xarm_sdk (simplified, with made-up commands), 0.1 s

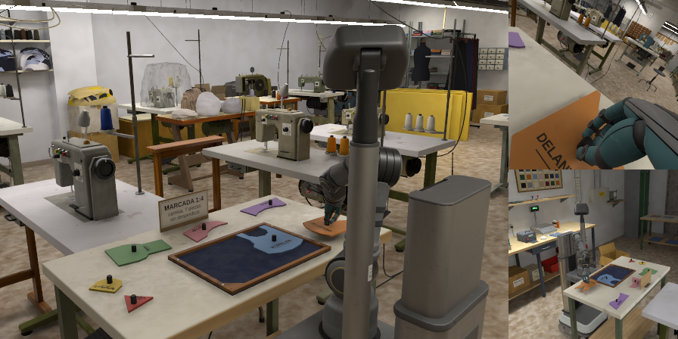R 354 -292 886, 30 4 -95, 16 -99 0, 6, tips 13 30 105, 19 51 104, 3 47 101. Base. Camera -521 868 1428, 70 -67 -25, -69 -72 -1
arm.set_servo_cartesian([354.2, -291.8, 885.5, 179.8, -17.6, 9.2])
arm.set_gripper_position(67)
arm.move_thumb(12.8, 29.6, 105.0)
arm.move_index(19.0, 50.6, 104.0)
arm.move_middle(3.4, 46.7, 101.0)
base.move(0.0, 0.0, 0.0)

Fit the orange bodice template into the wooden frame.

arm.set_servo_cartesian([354.4, -291.2, 902.4, 179.8, -16.8, 9.1])
arm.set_gripper_position(0)
arm.move_thumb(12.8, 39.8, 102.0)
arm.move_index(18.2, 44.8, 102.0)
arm.move_middle(3.7, 42.7, 99.5)
base.move(0.1, -0.2, 0.0)
